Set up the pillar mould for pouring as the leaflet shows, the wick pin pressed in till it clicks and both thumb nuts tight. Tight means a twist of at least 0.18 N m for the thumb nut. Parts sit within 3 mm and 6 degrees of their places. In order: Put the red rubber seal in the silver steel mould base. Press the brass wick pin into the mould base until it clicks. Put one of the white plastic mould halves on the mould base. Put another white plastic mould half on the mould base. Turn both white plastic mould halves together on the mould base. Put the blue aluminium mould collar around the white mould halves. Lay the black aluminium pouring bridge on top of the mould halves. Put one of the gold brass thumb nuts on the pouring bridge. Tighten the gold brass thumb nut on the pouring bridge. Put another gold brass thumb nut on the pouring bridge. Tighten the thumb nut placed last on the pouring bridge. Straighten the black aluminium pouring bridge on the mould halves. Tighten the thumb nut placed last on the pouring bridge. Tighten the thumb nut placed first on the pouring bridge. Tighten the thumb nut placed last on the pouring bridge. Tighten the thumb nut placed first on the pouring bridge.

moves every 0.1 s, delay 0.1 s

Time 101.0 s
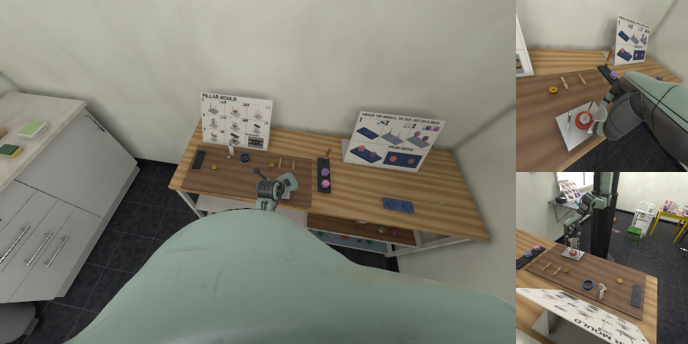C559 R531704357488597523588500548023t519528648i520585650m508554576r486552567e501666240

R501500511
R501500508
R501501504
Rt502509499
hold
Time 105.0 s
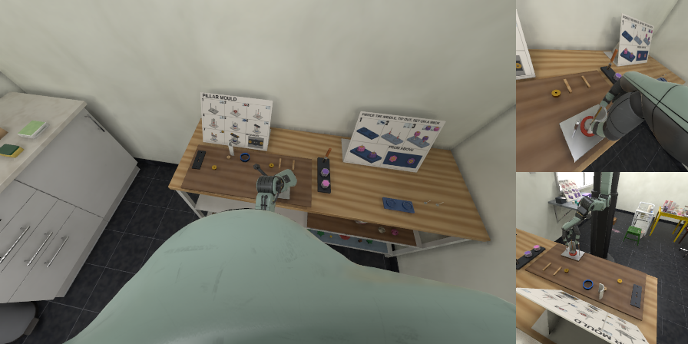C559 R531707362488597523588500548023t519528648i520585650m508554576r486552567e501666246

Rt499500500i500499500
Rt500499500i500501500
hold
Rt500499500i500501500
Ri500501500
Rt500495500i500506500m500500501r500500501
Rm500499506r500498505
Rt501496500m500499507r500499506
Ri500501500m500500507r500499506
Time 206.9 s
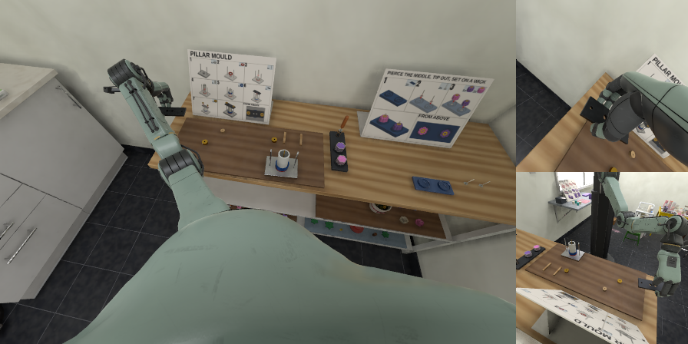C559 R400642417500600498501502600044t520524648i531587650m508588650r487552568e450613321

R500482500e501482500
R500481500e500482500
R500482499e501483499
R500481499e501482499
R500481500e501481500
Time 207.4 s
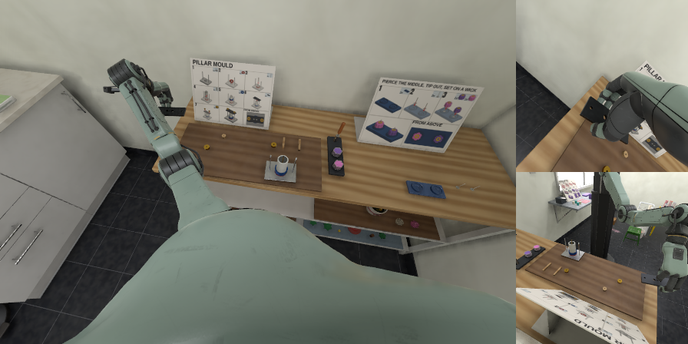C559 R400642417500600498501502600044t520524648i531587650m508588650r487552568e450613321

R500481500e501482500
R501482500e501483500
R500481500e501482500
R500481500e501482500
R500483500e501483500
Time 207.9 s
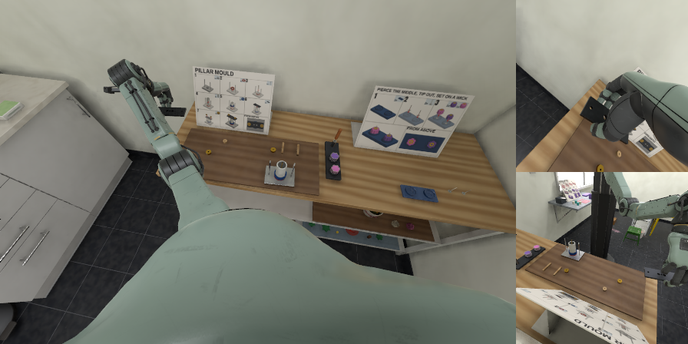C559 R400642417500600498501502600044t520524648i531587650m508588650r487552568e451613321

R500484500e501484499
R500483500e501483500
R500482500e501483499
R500482500e501483499
R500483500e501484499
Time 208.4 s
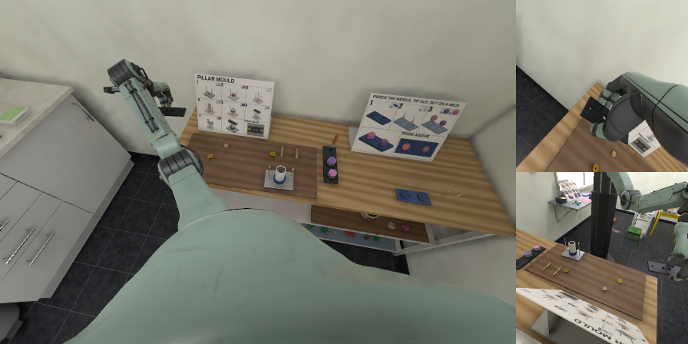C559 R400643417500600498501502600044t520524648i531587650m508588650r487552568e450613321

R501486500e501485499
R501491500e502488498
R500496500
hold
hold
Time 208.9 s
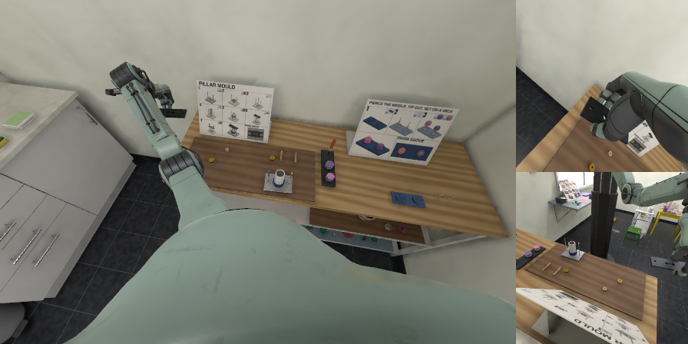C559 R400645417500600498501502600044t520524648i531587650m508588650r487552568e451614321

hold
hold
R506499497
R512501494
R518503492
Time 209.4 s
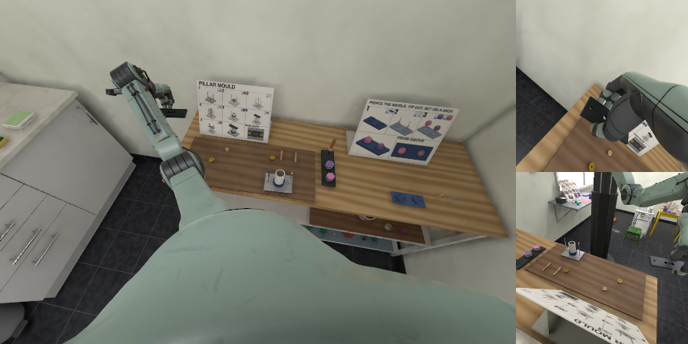C559 R402644417500600499501501600044t520524648i531587650m508588650r487552568e451615320

R522504491
R525504490500501500500
R527505489
R528505489
R527505488499501499500
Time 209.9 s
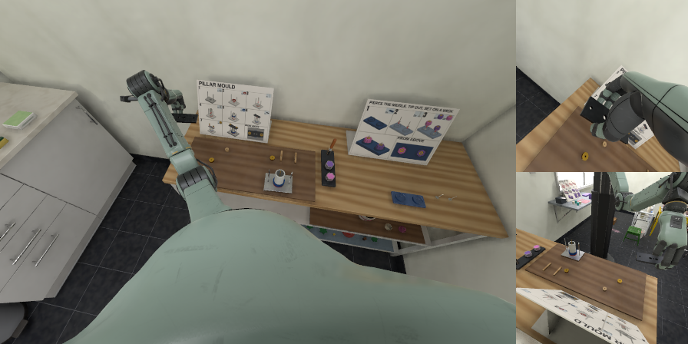C559 R415647411500600499502501600044t520524648i531587650m508588650r487552568e459626316

R526505488
R526505489500501499500
R527505489
R528505488499501499500
R529505488
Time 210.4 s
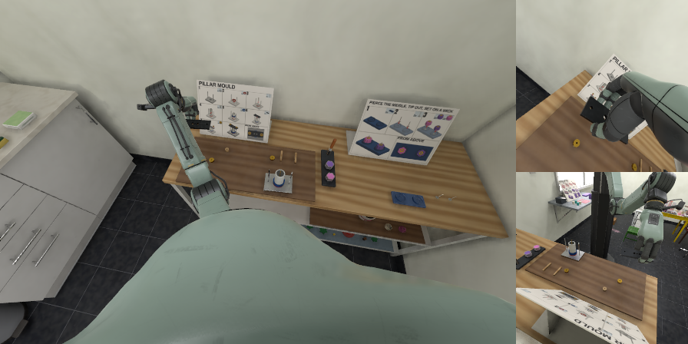C559 R430650405501600499503501600044t519524648i531587649m508588650r487552568e467636311

R528504488
R528505488499501499500
R528506488
R528506488500501499500
R527506488500501500500
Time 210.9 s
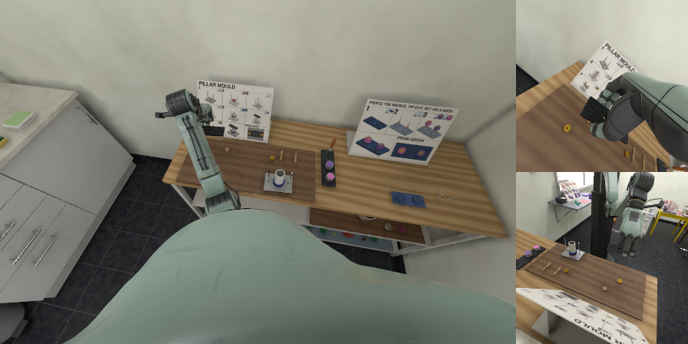C559 R445653398501600499505501600044t519524648i531587649m508588650r487552568e476644305

R528506488
R528505489499501499500
R528505489
R527505489500501499500
R527506488
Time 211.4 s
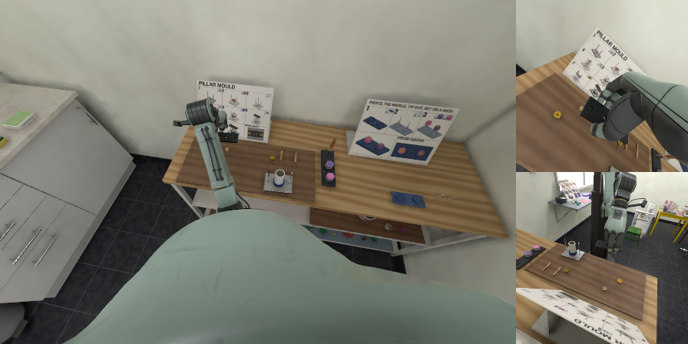C559 R461656392502600499506501600044t519524648i531587649m508588650r487552568e484651298

R528505488499501499500
R528505488
R527504488500501500500
R527504488500501500500m499487496
R527505488500501499500
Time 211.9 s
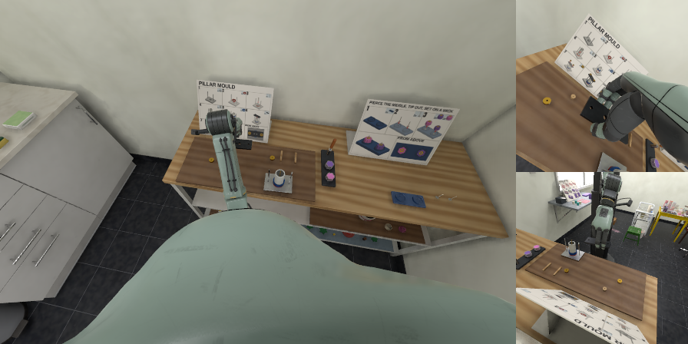C559 R476659385502600499508501600044t519524648i531587649m508588650r487552568e491656291

R527505488
R528504488500501499500
R527505488
R526505489499501500500
R526505489
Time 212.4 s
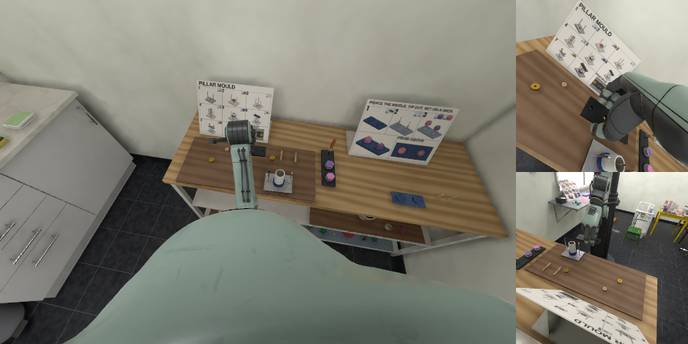C559 R491662379502600499509501600044t520524648i531587649m507587650r487552568e498659283

R526505489499501499500
R527505488
R527506488500501499500
R527507488500502499500
R527507489
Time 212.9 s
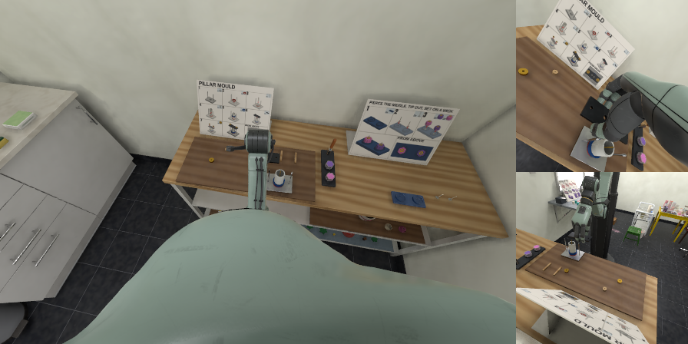C559 R506665372503600498511501599044t520524648i531587649m507587650r487552568e502662277

R526509490
R525510490
R522512490
R520513491
R515512493
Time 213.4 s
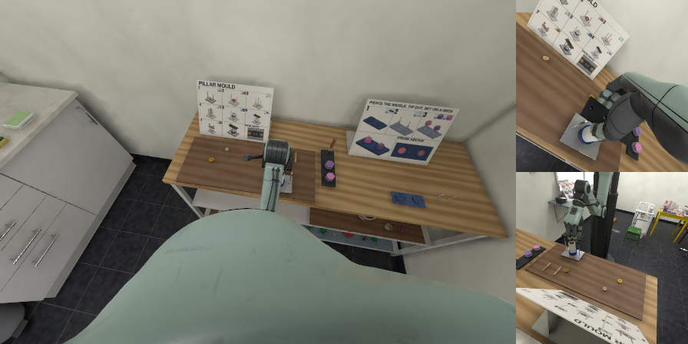C559 R520671367503600498512501599044t520524648i531587649m507587650r487552568e505664269

R511509495
hold
R501501499
hold
hold
R500501500
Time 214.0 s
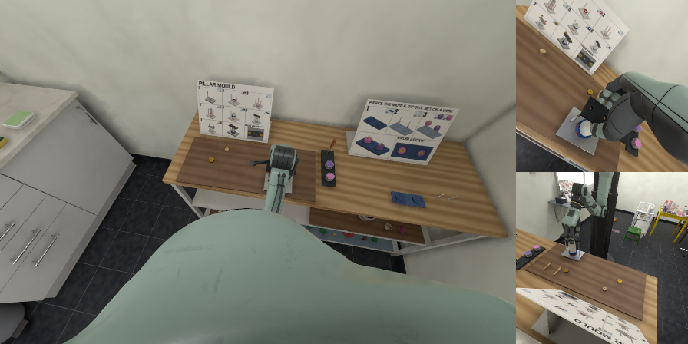C559 R524675365504600498512501599044t520524648i531587649m507587650r487552568e506664265

R500503500
R500504500
R500505500
R500506499
R500506499
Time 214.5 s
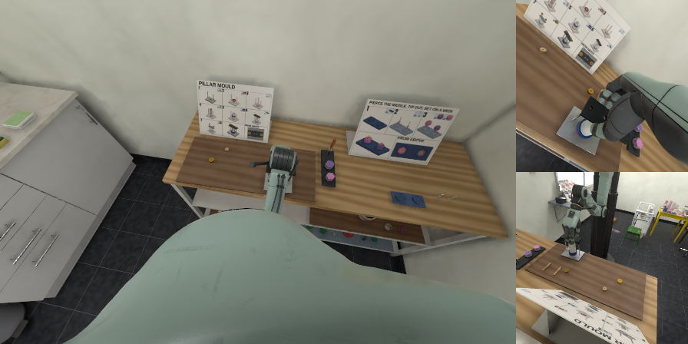C559 R524677365504600498512502599044t520524648i531587649m507587650r487552568e506664264

R499504500500499501500
R499503500
hold
hold
hold
R500501499
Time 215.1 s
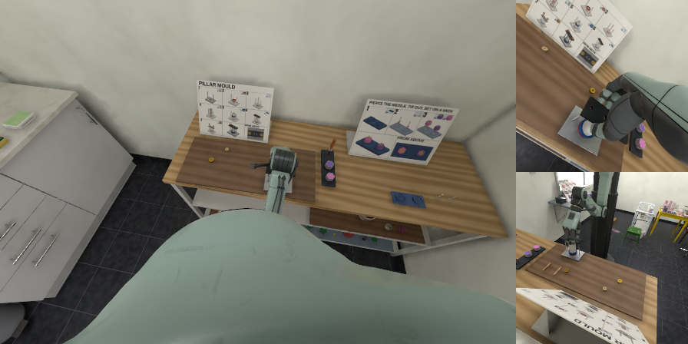C559 R523679365503600498511502599044t520524648i531587649m507587650r487552568e505665263

hold
R500502500500500499500
R500502500t502525495m500487496
R500503499
R500503499500500499500
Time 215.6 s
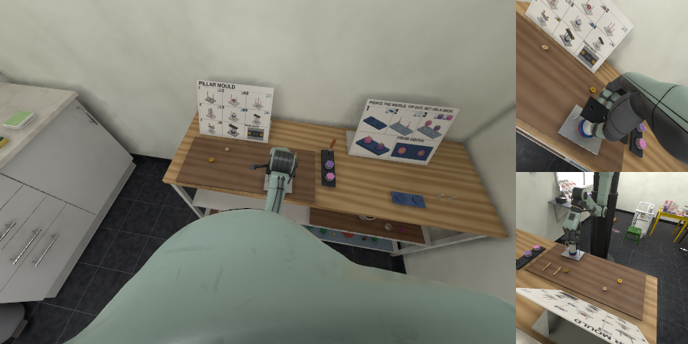C559 R523680365503600498511502599044t519524649i531587649m508587650r487552568e505665262

R500502500
R500502500
hold
hold
hold
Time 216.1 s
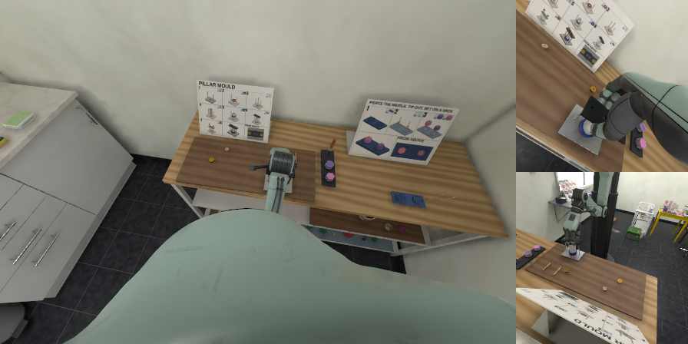C559 R523681365504600498511502599044t519524649i531587649m508587650r487552568e505665262

R500500501500501500500
hold
R500501501
R500500501500501499500
R500499500499501498500
R499499500499500497500
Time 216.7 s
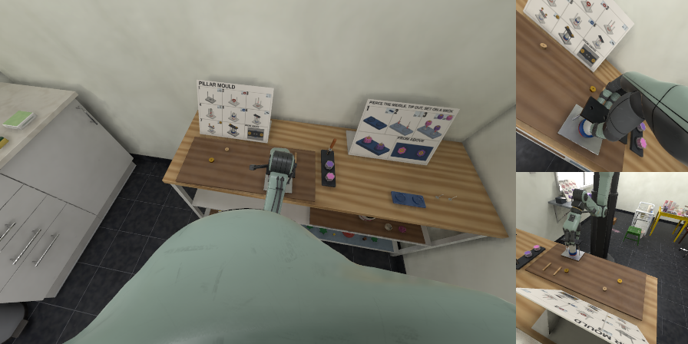C559 R524682365504600498513502599044t519524649i531587649m508587650r487552568e505665262

R499501500499499496500
R499501500499500496500
R499500500499500497500
R499500500
hold
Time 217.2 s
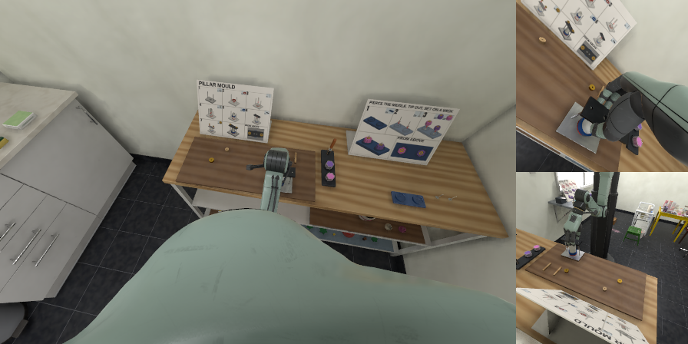C559 R523682365510599496513503599044t519524649i531587649m508587650r487552568e504665262

hold
R500500500500500501500
hold
R501500500501500502500
R501501500501500502500
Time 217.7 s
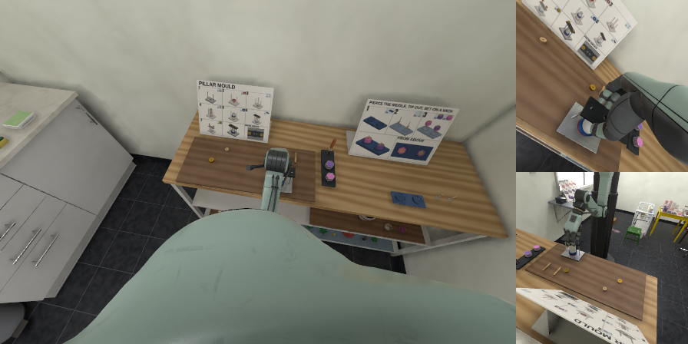C559 R523682365509599496512503599044t519524649i531587649m508587650r487552568e505665262

R501502500500500502500
R501503500
R500503500
R500504500
R500504500
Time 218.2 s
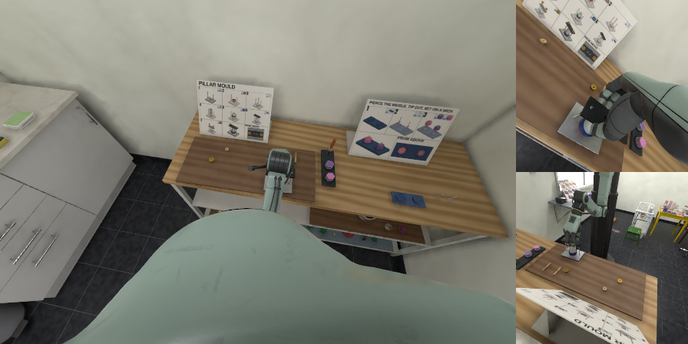C559 R524684365507600496512503599044t519524649i531587649m508587650r487552568e505665262

R500505500
R499506500
hold
hold
hold
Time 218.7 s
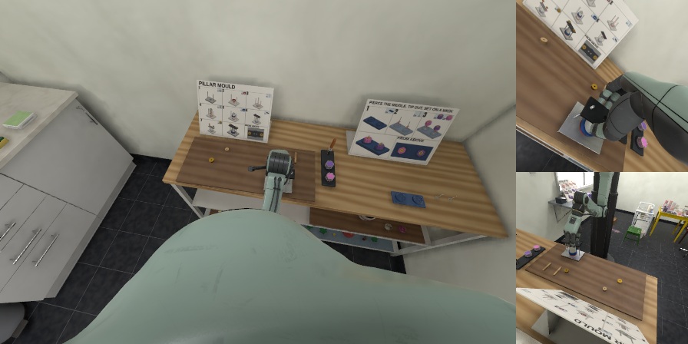C559 R523685365507600496512503599044t519524649i531587649m508587649r487552568e505665261

hold
hold
hold
hold
R500500500
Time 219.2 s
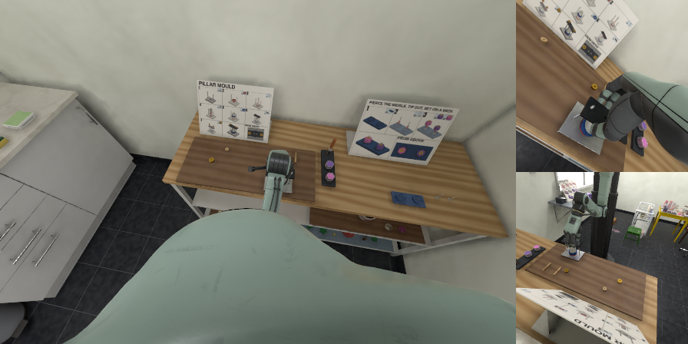C559 R523685365507600496512503599044t519524649i531587649m508587649r487552568e504665261

hold
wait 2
R500500500t501513498i499494499m500494498
Rt500501500i500499500m500499500
Rt500499500i500501500m500501500
hold
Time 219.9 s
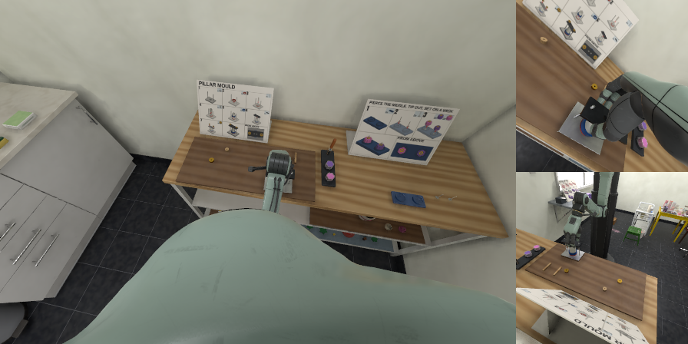C559 R523685365507600496512503599047t519522649i531587649m508588650r487552568e505665261

Rt500500499i500501500m500501500
Ri500501500m500501500
Rt500496500i500505500m500505500r500500501
Rt500492500i500509500m500508500r500498505
Rt500494500i500507500m500506500r500499506
Rt500498500i500503500r500499506
Rr500499506
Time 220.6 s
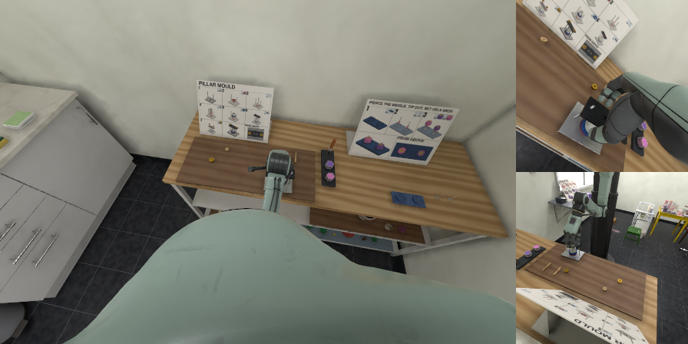C559 R523685365507600496512503599063t519515648i531597649m508596650r487551573e505665261

Rr500498505
Rr500498504
hold
hold
R500498500e500497499
R500493500e500492499
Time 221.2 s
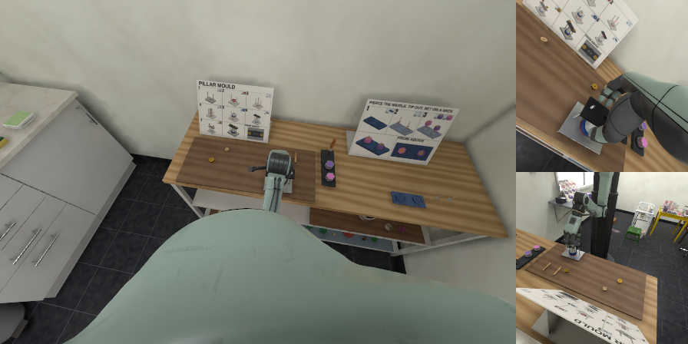C559 R523685365507600496512503599062t519515649i531597649m508596650r487548579e505665261

R500486500e500485499
R500479500e500480500
R500474500e501478502
R500474500e501479502
R500478500e500480501
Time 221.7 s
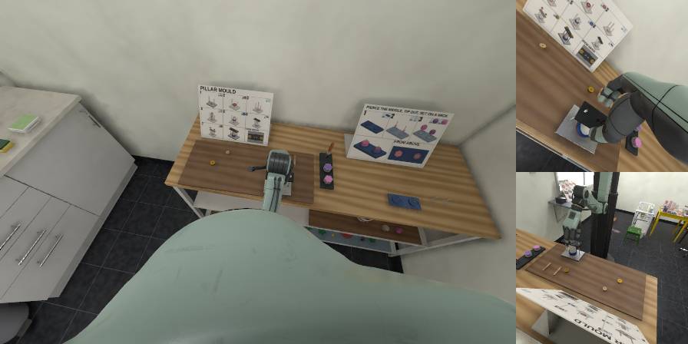C559 R523685365507600496512503599062t519515649i531597649m508596650r487548579e505665261

R500481500e500480500
R500481500e500480500
R500480500e500480500
R500480500e500480500
R500481500e500480499
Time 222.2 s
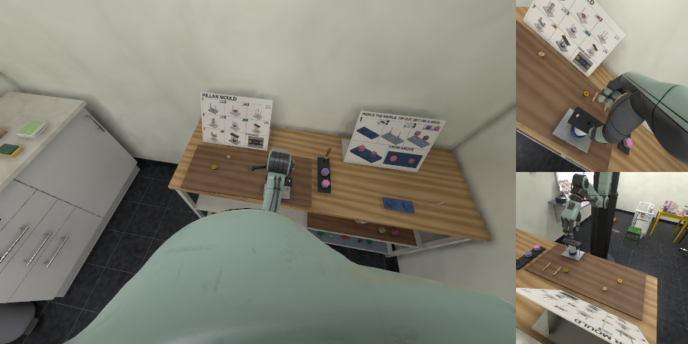C559 R523684365507600496512503599062t519515649i531597649m508596650r487548579e505665262

R500484500e500480498
R500491500e499485497
hold
hold
hold
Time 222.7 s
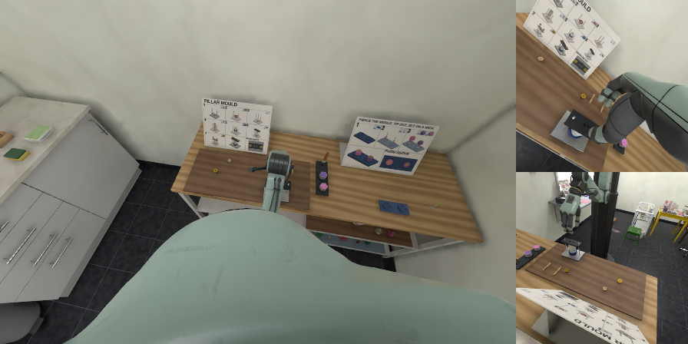C559 R523686365507600496512503599062t519515649i531597649m508596650r487548579e504665261

hold
R500501505500498501500t500502500i500498500m500498500
R500504510500495501500t500506500i500495500m500495500
R501506515501492501500t500509500i500492500m500492500
R502507519501490501500t500510500i500490500m500495500
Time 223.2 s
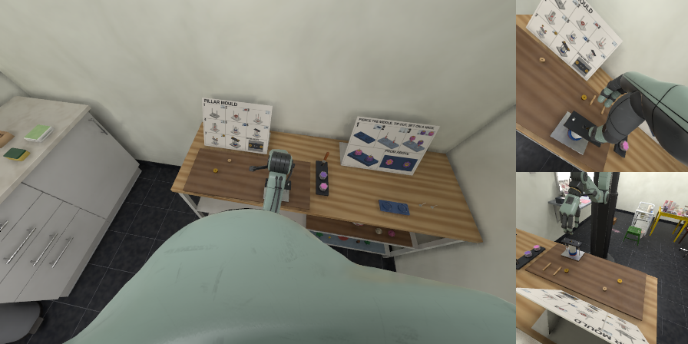C559 R524687367506600496509503600058t519517649i531594649m508594650r487548579e505665263

R501509522500488502500t500504500i500496500m500495500
R500509524501487502500t500503500i500496500m500495500
R500508524501487502500t501500500i499500500m500499500
R501508524501488502500t501506499i499497500m500498499r500500499
R501508523501488501500t500502500i500499500m500499500r500500501
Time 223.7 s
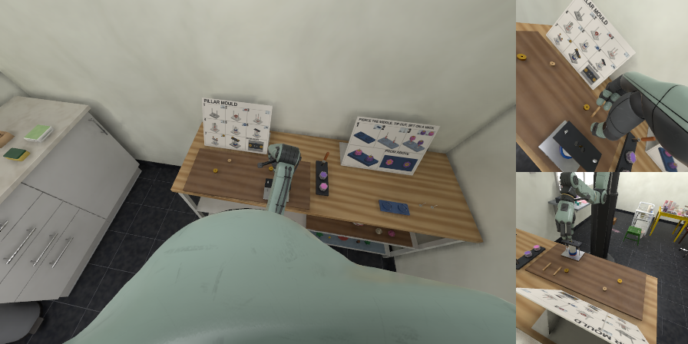C559 R523692379504600498486503599041t519526649i531585649m508586650r487548579e509662273

R501509521501487501500t500503499m500497499r500501500
R500510522501487502500t500499501m500500501r500500501
R500512522501488502500
R500515520501488501500
R500519518501487501500
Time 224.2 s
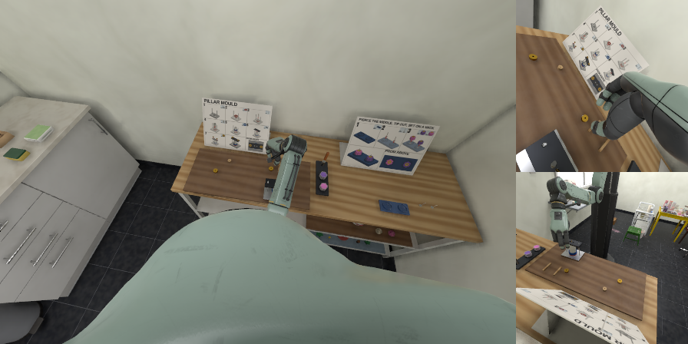C559 R524697392501600499462501593038t520528649i531584649m508585650r487548580e514658286

R500522516501487501500
R500525514501487500500
R500528512501487500500
R499530510500488500500
R499532507500492500500
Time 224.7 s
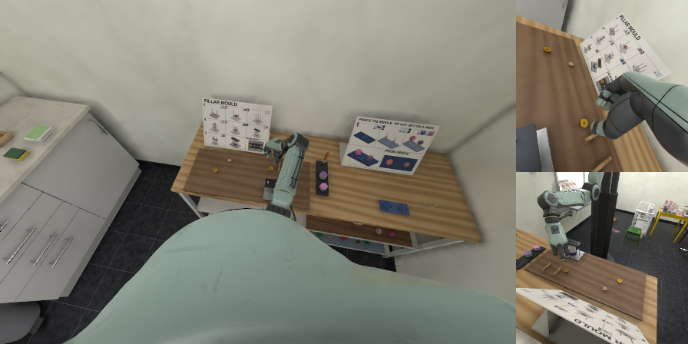C559 R523710401500600500440500580038t520528649i531584649m508585650r487548580e519651298

R500533504501496500500
R500532502
R500528501
R499523500
R499517500
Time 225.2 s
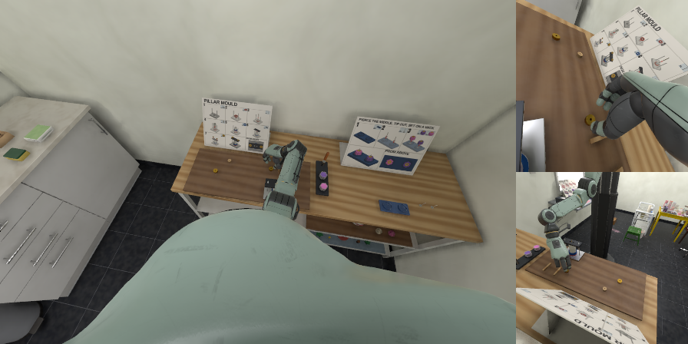C559 R523728403500600500434500575038t520528649i531584649m508585650r487548580e521645306

R500509499
hold
hold
hold
R500502500
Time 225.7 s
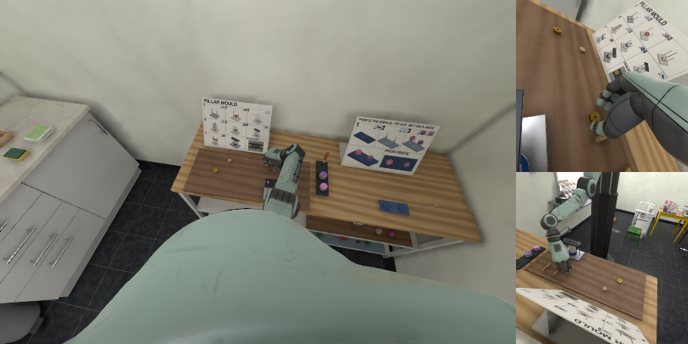C559 R523732403500600500434500575038t520528649i531584649m508585650r487548580e522644307

R500504500
R500507500
R500508500
R500509500
R500509500
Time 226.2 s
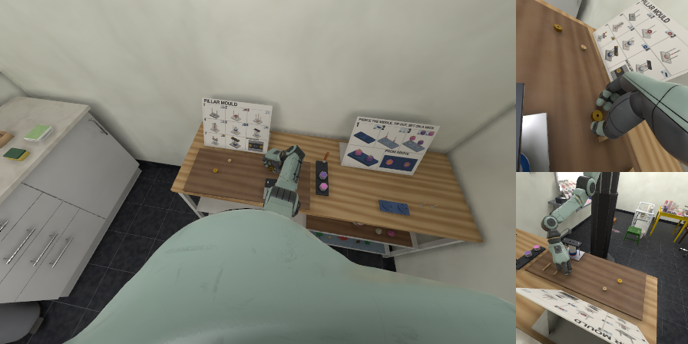C559 R523735403500600500434500575038t520528649i531584649m508585650r487548580e522643309

R501508500
R501505500
hold
hold
Rt499503500m500497500
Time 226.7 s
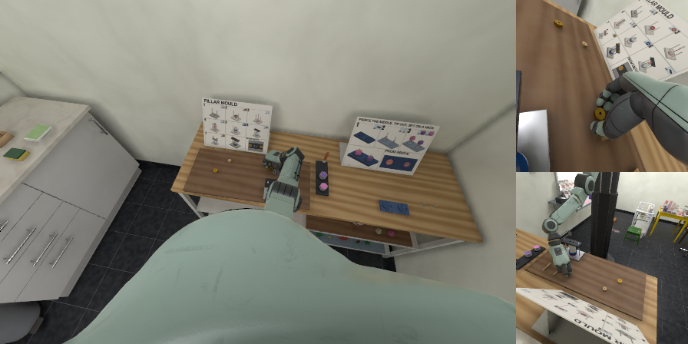C559 R524739403500600500434500575038t520528649i531584649m508585650r487548580e523640312

Rt499506500i500496501m500494500
Rt500510500i500493501m500491500
Rt500512499i500490500m500490499
Rt500507499i500494499m500494499
Rt500501500i500494500m500499500
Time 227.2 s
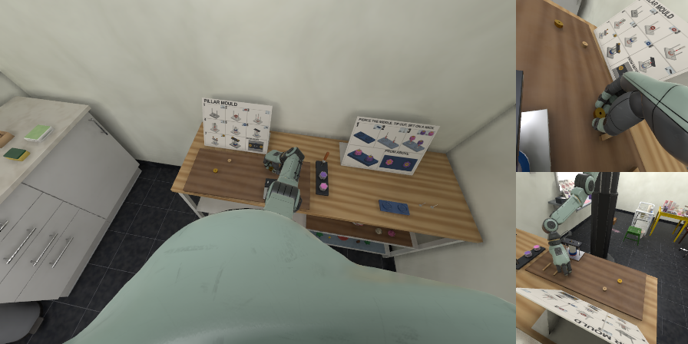C559 R524738403500600500434500575021t520536649i531576650m508575650r487548580e523641312

Rt500506498i499498499m500498499r500500499
Rt501512497i499496499m500496498r500500497
Rt501518495i499494498m500493497r500500496
Ri499493498r500500496
Ri499492497m500492497r500500496
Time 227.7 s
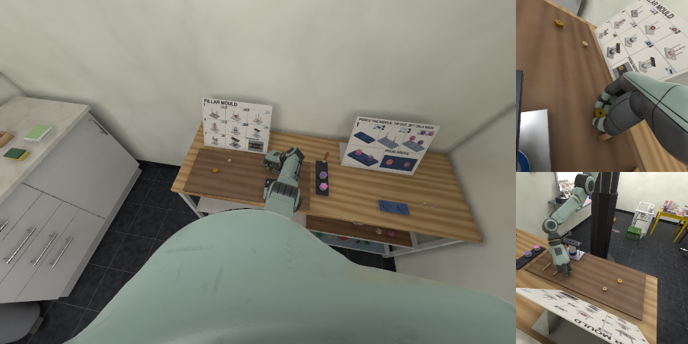C559 R524739403500600500434500575019t520537649i531576650m508575650r487548577e523641312

Rr500500497
Rr500500497
Rt502516495i499493498r500501497
hold
Rr500501497
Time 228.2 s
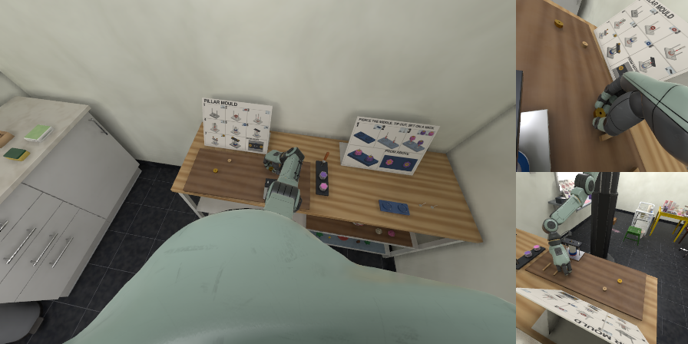C559 R524739403500600500434500575019t519537649i531575650m509575650r487549571e523641312

R499499500
R499497500r500501498
R500494500
R500492500r500502499
R500492500
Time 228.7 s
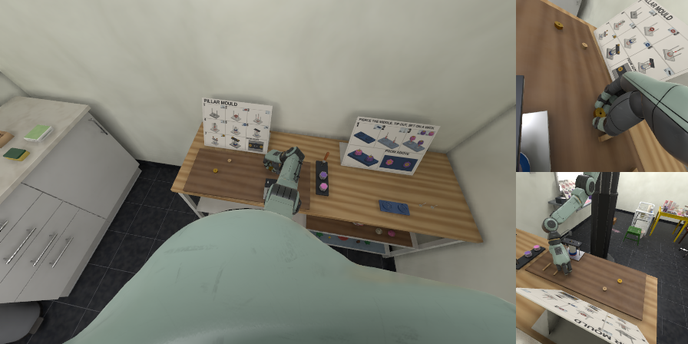C559 R523737403500600500434500575018t520537649i531575650m509575650r487550568e523642310

R500493499
R500494500
R500496500
R500498500
hold
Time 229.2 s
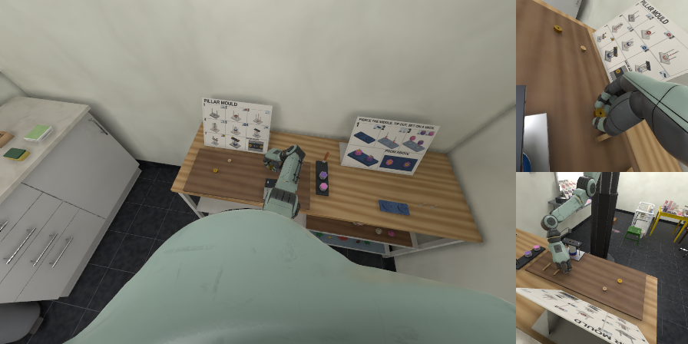C559 R523734403500600500434500575018t520537649i531575650m509575650r487552568e522644307

hold
hold
R500492500
R500484500
R500478499
R500473499
